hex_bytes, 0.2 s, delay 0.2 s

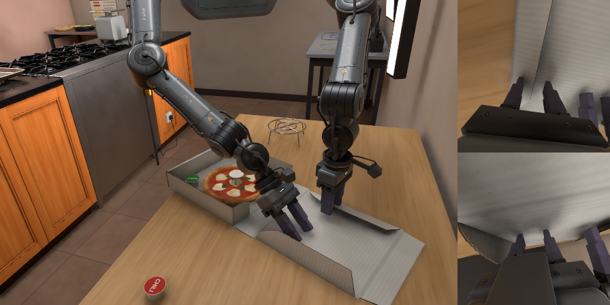R 147 542 588, 51 71 -48, 68 0 73, 40. L 245 537 681, 1 100 2, -68 2 -73, 41. Base. Camera 563, -2 48 88, 100 5 0

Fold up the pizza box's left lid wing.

80080080080080080093480080882680F80B7FE947800800800
